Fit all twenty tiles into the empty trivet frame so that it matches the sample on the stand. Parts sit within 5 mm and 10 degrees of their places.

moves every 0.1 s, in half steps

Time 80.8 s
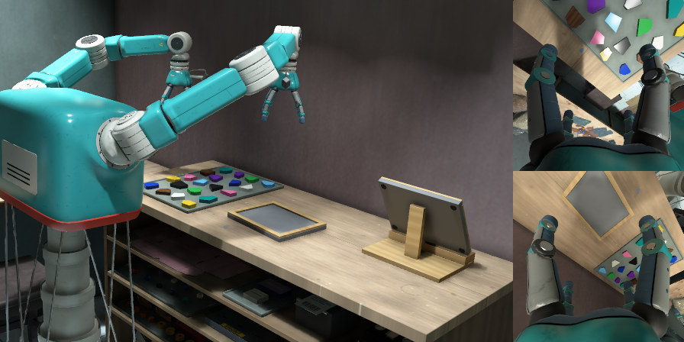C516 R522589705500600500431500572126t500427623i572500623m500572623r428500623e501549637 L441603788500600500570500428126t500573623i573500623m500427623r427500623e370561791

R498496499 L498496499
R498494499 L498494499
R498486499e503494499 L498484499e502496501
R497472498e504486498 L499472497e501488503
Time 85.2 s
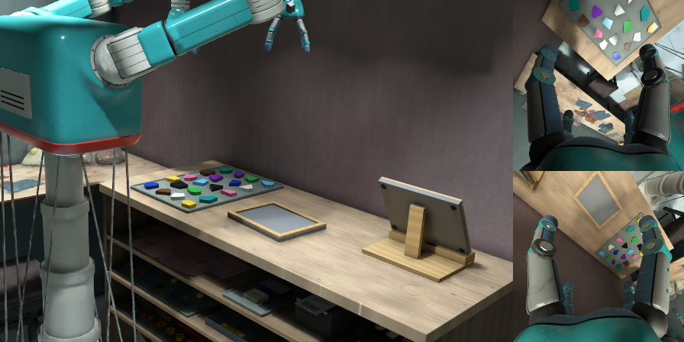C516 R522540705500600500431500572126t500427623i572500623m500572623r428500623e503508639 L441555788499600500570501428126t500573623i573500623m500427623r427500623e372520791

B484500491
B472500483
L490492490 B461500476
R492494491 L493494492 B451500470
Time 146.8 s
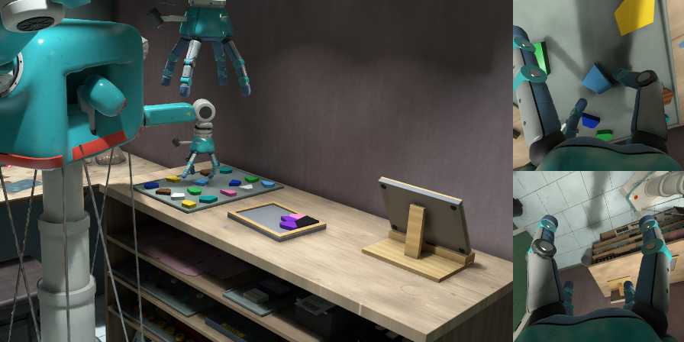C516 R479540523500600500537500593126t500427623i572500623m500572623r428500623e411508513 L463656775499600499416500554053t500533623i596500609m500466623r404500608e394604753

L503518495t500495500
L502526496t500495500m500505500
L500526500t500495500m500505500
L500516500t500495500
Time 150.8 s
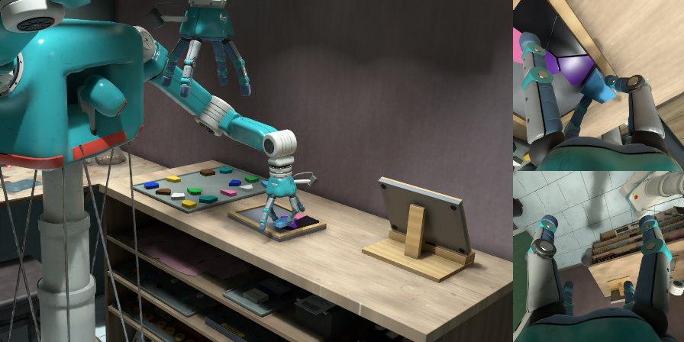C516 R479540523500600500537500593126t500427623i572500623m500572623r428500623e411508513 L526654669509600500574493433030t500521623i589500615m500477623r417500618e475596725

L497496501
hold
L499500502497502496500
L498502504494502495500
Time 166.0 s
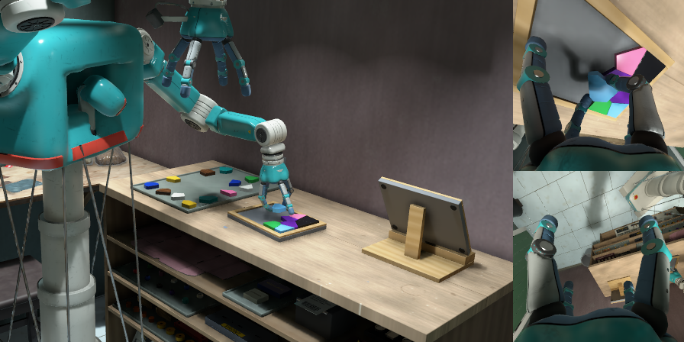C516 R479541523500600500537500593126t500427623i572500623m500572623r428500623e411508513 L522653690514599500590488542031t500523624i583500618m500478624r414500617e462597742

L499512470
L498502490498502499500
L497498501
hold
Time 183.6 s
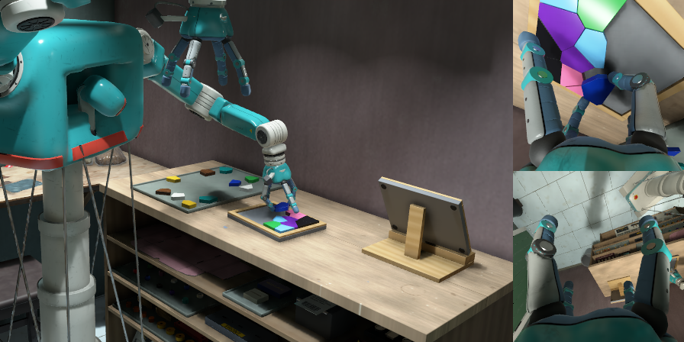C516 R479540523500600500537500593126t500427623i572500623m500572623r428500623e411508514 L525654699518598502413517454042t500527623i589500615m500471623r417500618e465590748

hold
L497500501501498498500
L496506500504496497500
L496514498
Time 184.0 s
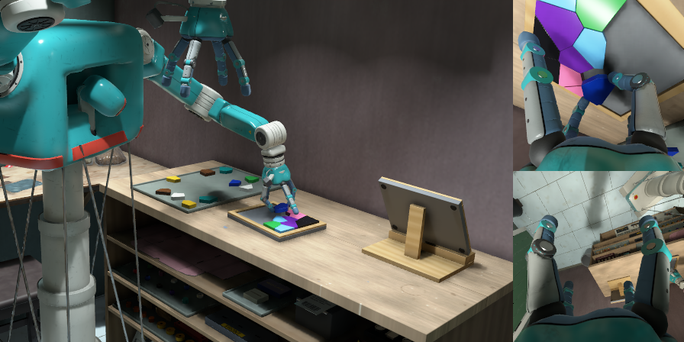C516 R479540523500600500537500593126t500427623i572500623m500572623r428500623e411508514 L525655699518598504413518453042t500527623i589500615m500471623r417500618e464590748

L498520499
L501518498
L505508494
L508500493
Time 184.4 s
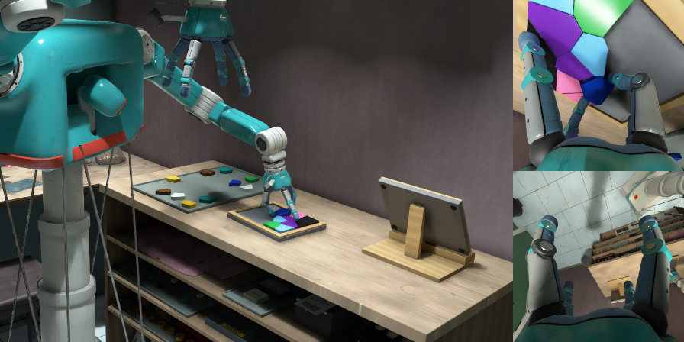C516 R479540523500600500537500593126t500427623i572500623m500572623r428500623e411508514 L526658698518598504413518453042t500527623i589500615m500471623r417500618e465592746

hold
hold
hold
hold
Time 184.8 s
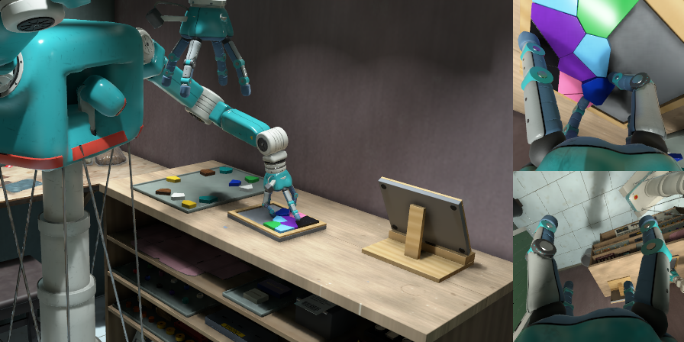C516 R479540523500600500537500593126t500427623i572500623m500572623r428500623e411508514 L526658698518598504413518453042t500527623i589500615m500471623r417500618e465592745

L499496502t500495498m500506498
L499494502t500498500m500502500
Lt500501500m500499500
L498492499t500502500m500498500
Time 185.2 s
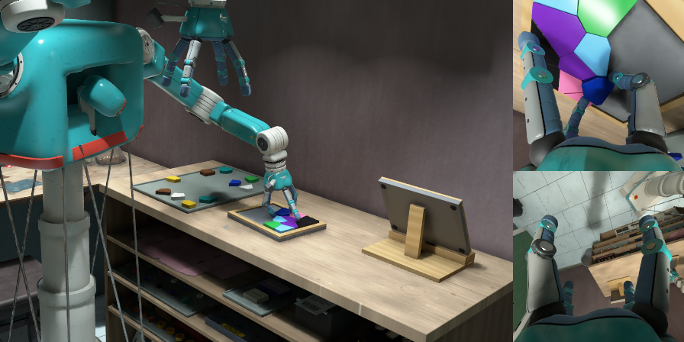C516 R479540523500600500537500593126t500427623i572500623m500572623r428500623e411508514 L526658698518598504413518453045t500528624i589500615m500470624r417500618e465592745

L498482499t500503500m500497500
L498472504500496500500t500504500m500496500
L492468521497480501500t500505500i503500497r493500496
L482470540493462501500i505500496r492500495
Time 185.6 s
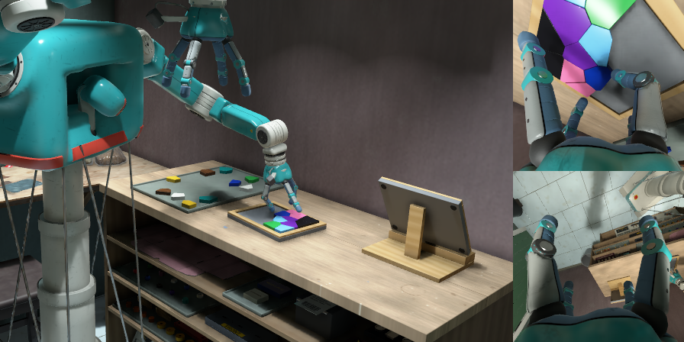C516 R479541523499600500537500593126t500427623i572500623m500572623r428500623e411508514 L525653700518598504419517445053t500533624i590500614m500467624r414500616e465590747

L470476565489442504500t500501499i506500495m500500499r491500494e455494545
L462480584487430504500i506500495r492500494e443494552
L460486594487424504500r494500495e437492554
L459492596487422503500i502500498
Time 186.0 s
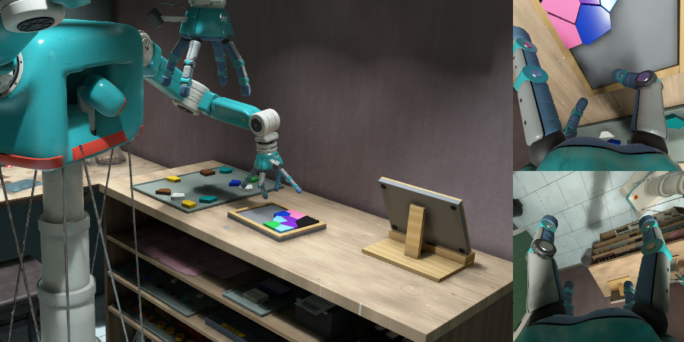C516 R479541523499600500537500593126t500427623i572500623m500572623r428500623e411508514 L518649718513599503457508410053t500533623i595500610m500467623r406500610e454588758

L459496596489422504500r498500498
L460496594491424504500i501500499
L460498594491422504500i502500498e436494530
L458500593491422504500
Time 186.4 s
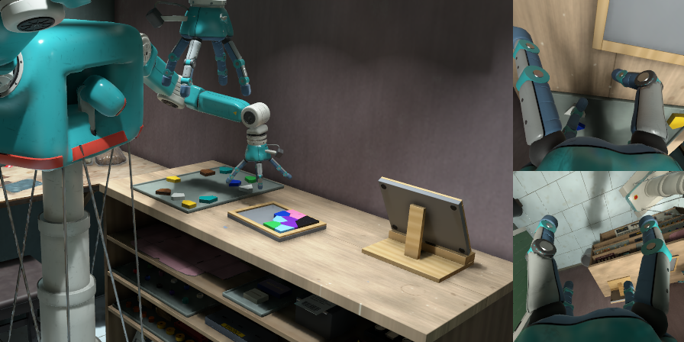C516 R479540523499600500537500593126t500427623i572500623m500572623r428500623e411508514 L509649738509600502513501401053t500533623i594500610m500467623r404500609e440586767

L458504593493422505500
L460504594496424504500
L458506593496424504500e448502510
L458508593496424504500e453506505
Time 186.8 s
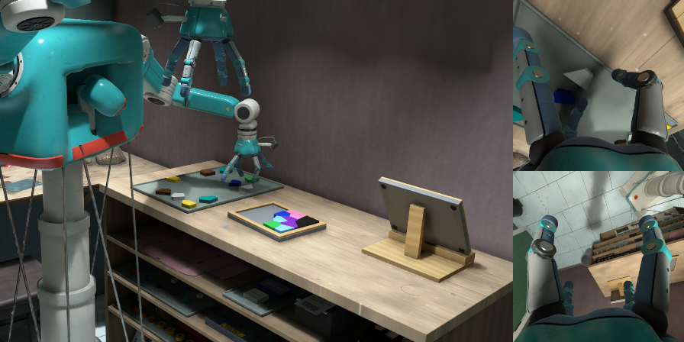C516 R479540523499600500537500593126t500427623i572500623m500572623r428500623e411508513 L500651758505600501565498424053t500533623i594500610m500467623r404500609e428585770

L459514591496424504500e461508503
L461516588497426505500e469508500
L469520567497438505500
L479520546500456504500
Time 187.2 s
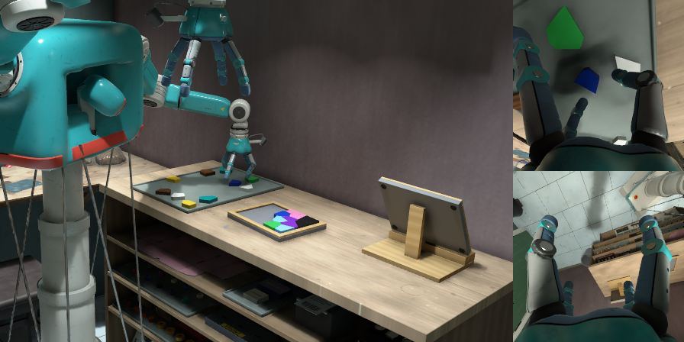C516 R479540523500600500537500593126t500427623i572500623m500572623r428500623e411508513 L493655774501600500594499465053t500533623i594500610m500467623r404500609e421587770

L489514521501476503500
L498502508
hold
L500498500
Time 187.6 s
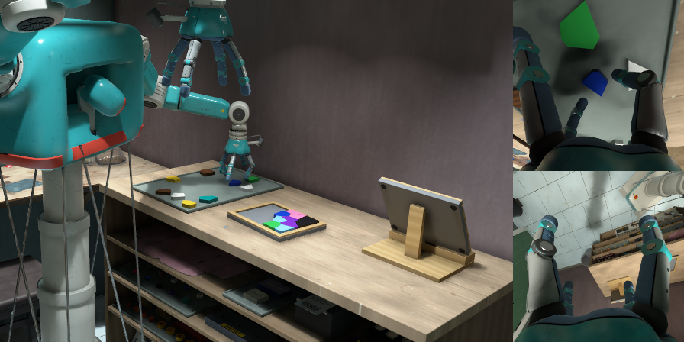C516 R479540523500600500537500593126t500427623i572500623m500572623r428500623e411508513 L492656776500600500596500471053t500533623i594500610m500467623r404500609e421587770

Lt500497500i502500498m500504500
L497508501t500496500
L496516504t500496500m500504500
L497522505t500496500m500504500
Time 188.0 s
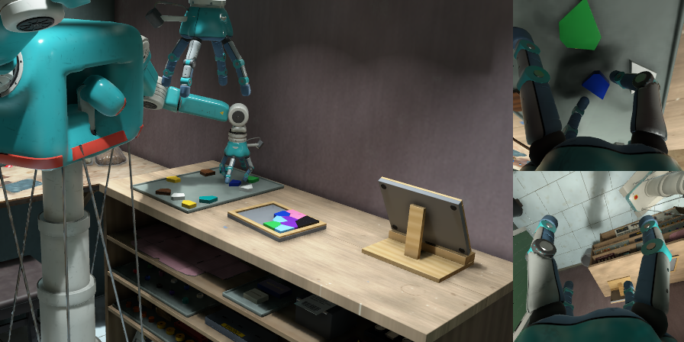C516 R479540523500600500537500593126t500427623i572500623m500572623r428500623e411508513 L492659777500600500596500471045t500529623i594500611m500471623r404500609e421588769

L499524502t500496500m500504500
L498514499t500496500m500504500
L497504501t500496500m500504500
Lt500496500m500504500
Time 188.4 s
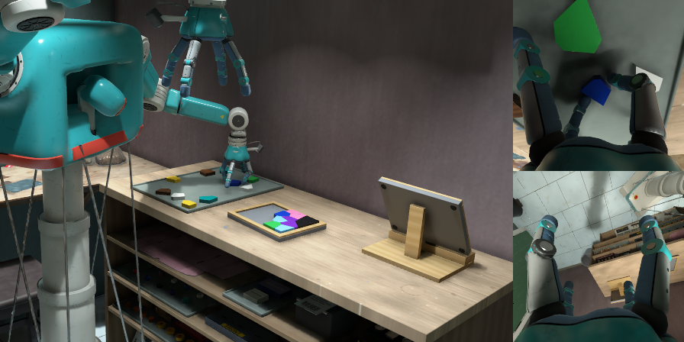C516 R479540523500600500537500593126t500427623i572500623m500572623r428500623e411508513 L492662777500600500596500471036t500524623i594500611m500475623r404500609e422589769

Lt500496500m500504500
Lt500496500m500504500
Lt500496500m500504500
Lt500499500m500501500
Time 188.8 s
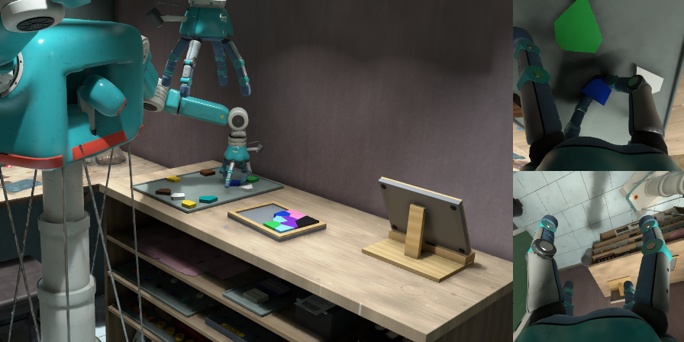C516 R479540523500600500537500593126t500427623i572500623m500572623r428500623e411508513 L492662777500600500596500471029t500521623i594500611m500478623r404500609e422589769

L500494500t500497499i501500499m500505498r501500501
L500482500t500496498i499500501m500507497r503500503
L501468498500504500500t500495498i497500502m500508497r504500504
L506462487500518500500i497500502r505500504
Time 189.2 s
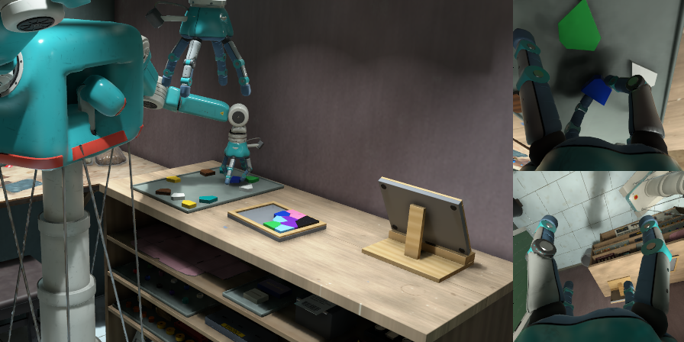C516 R479540523500600500537500593126t500427623i572500623m500572623r428500623e411508513 L492658776500600501595500468028t500520623i591500613m500479623r406500611e421588770

L515462470499536497500i497500502m500507498r505500504e505488507
L526468448499554497500i495500503r504500503e519492503
L537474431501568498500i494500504r505500504e533492501
L543480423501574498500e546492498
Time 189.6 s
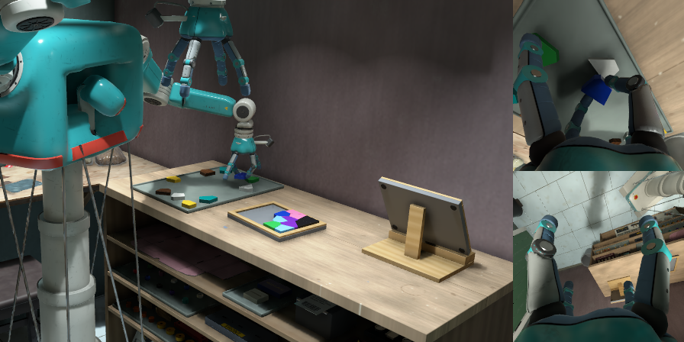C516 R479540523500600500537500593126t500427623i572500623m500572623r428500623e411508513 L498652764501600501573499432028t500520623i586500616m500479623r412500615e425585771

L542484420501574498500i496500503r503500502e548496493
L542488420501572498500r499500499
L542492420501572498500
L542492420501572498500
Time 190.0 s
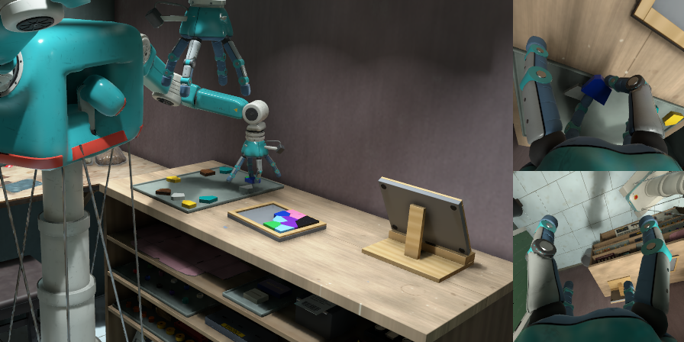C516 R479540523500600500537500593126t500427623i572500623m500572623r428500623e411508513 L508650747503600501527500404028t500520623i583500618m500479623r415500618e436584769

L543494419501574498500
L540496420503572499500e557512471
L541498422503572499500e555514465
L540502420501572498500e557512462
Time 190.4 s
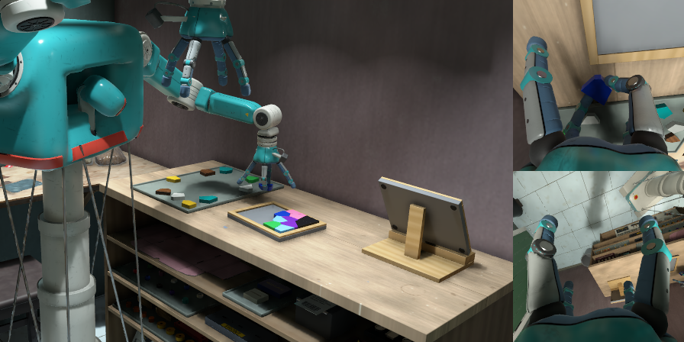C516 R479540523500600500537500593126t500427623i572500623m500572623r428500623e411508513 L517650730503600501473502404028t500520623i583500618m500479623r415500618e449586762

L540502420501572498500e557510457
L539506421504572497500e556512454
L540510424504572497500e554512451
L530516441501558498500
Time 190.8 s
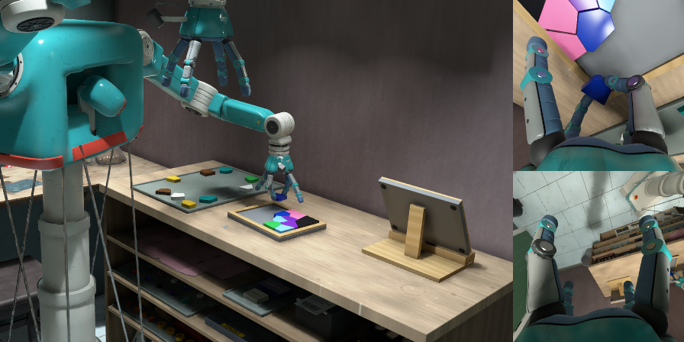C516 R479541523500600500537500593126t500427623i572500623m500572623r428500623e411508513 L526652713505600501428504430028t500520623i583500618m500479623r415500618e461588753

L520518461501542498500
L509512482501522498500
hold
L497498501500500500500
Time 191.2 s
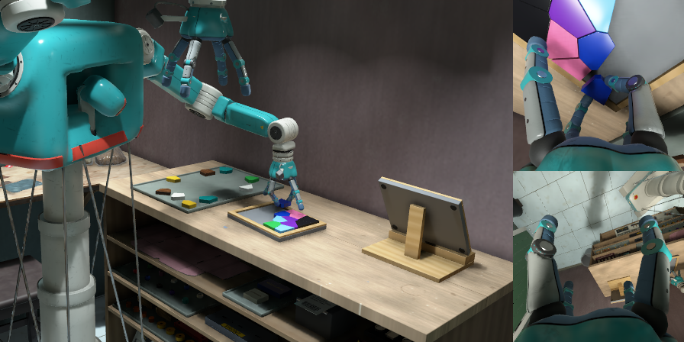C516 R479540523500600500537500593126t500427623i572500623m500572623r428500623e411508514 L528655710505600501419505441028t500520623i583500618m500479623r415500618e464589749

hold
hold
hold
L497496501
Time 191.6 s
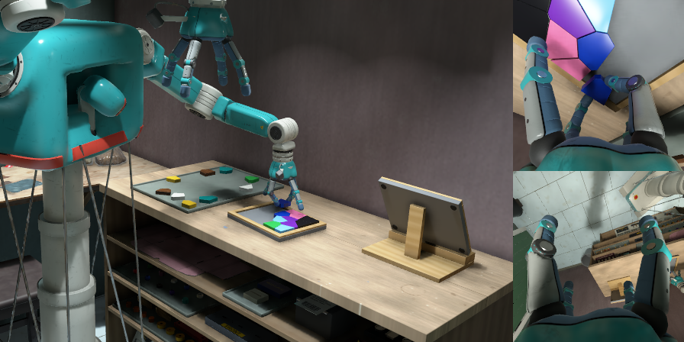C516 R479540523500600500537500593126t500427623i572500623m500572623r428500623e411508514 L527655710505600501419505441028t500520623i583500618m500479623r415500618e464589749

hold
hold
hold
L499502502
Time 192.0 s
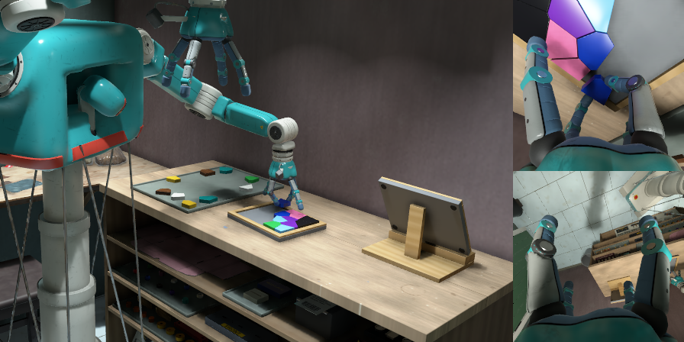C516 R479540523500600500537500593126t500427623i572500623m500572623r428500623e411508514 L527655710505600501419505441028t500520623i583500618m500479623r415500618e464589749

L499510502502500501500
L499516502
L500516500
L504510496
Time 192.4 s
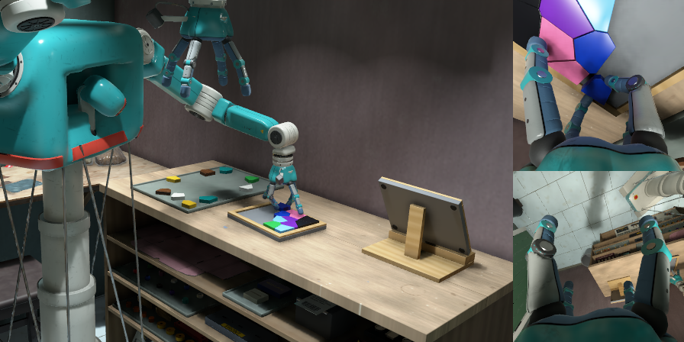C516 R479540523500600500537500593126t500427623i572500623m500572623r428500623e411508514 L528658710505600501419505441028t500520623i583500618m500479623r415500618e464590748

L508502493
hold
hold
L499498502
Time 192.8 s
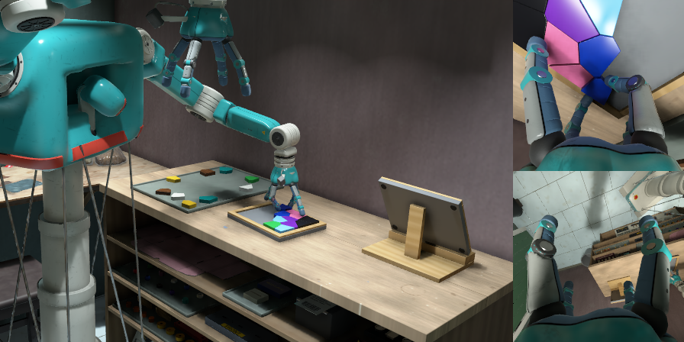C516 R479540523500600500537500593126t500427623i572500623m500572623r428500623e411508514 L529658709505600501419505441028t500520623i583500618m500479623r415500618e465591746

hold
Lt500497499m500505498r497500498
L500496500t500499500m500502500r499500499
L500494500t500501500m500499500r501500500
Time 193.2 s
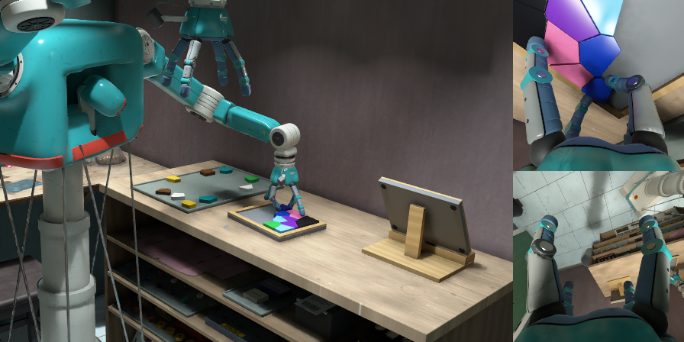C516 R479540523500600500537500593126t500427623i572500623m500572623r428500623e411508514 L529658709505600501419505441029t500521623i583500618m500478623r414500617e466591746

Lt500502500m500498500r501500501
L497492501t500503500m500497500
L497482501t500504500m500496500
L495472502500498500500t500510500i506500496m500490500r495500496
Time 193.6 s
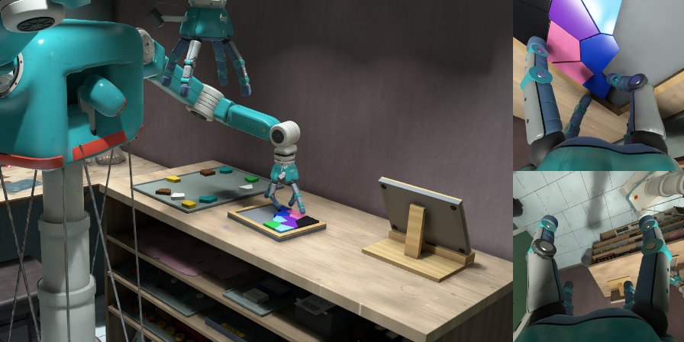C516 R479540523500600500537500593126t500427623i572500623m500572623r428500623e411508514 L529657709505600501419505441035t500524623i583500618m500476623r415500617e466590747

L478466509499488502500t500509500i509500493r493500495
L453466519498474504500i509500493r491500493
L422470530496462503500i508500494r493500494e442494554
L399478541498452504500t500501500i506500496r495500496e421494563
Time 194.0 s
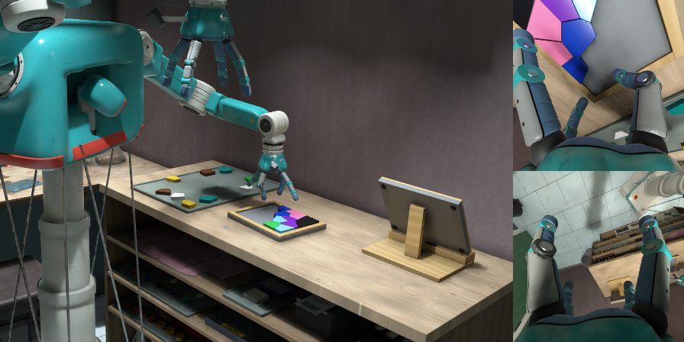C516 R479541523499600500537500593126t500427623i572500623m500572623r428500623e411508514 L516650714503600501434502425052t500533623i594500611m500467623r407500611e459588755

L388488545498448504500m500499500e412488563
L388494545498448504500i501500499r497500497e410484560
L388500545498448504500i501500499e405484551
L388506545500448504500i502500498r498500498e402484543
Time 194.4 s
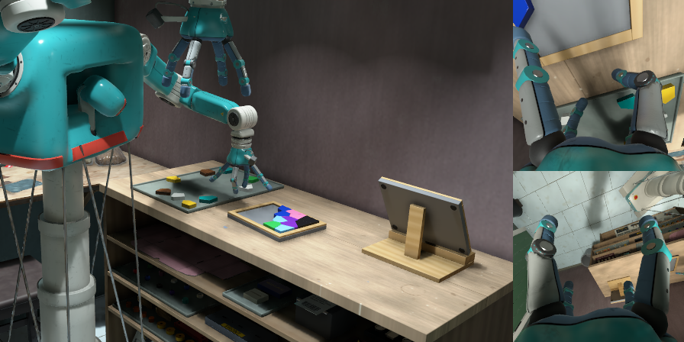C516 R479540523499600500537500593126t500427623i572500623m500572623r428500623e411508514 L492650724500600500468501405053t500533623i595500610m500467623r406500611e439585768

L388512545500448504500r498500498e400482535
L394518543500452504500r498500498e400486526
L419522533500460504500e419496511
L444526523501470503500
